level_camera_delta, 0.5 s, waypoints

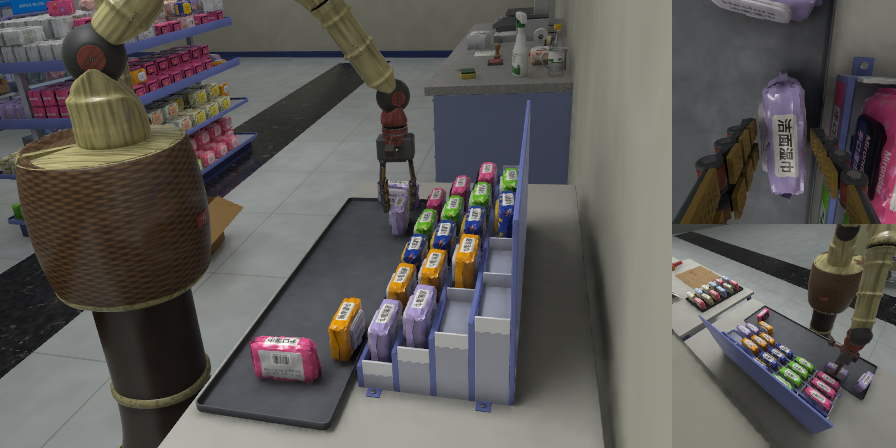R 107 599 1471, 0 100 0, 98 0 -20, 52. Base. Camera 678, -4 40 92, 100 10 0

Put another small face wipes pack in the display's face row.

R500500500500500500490 B500500500
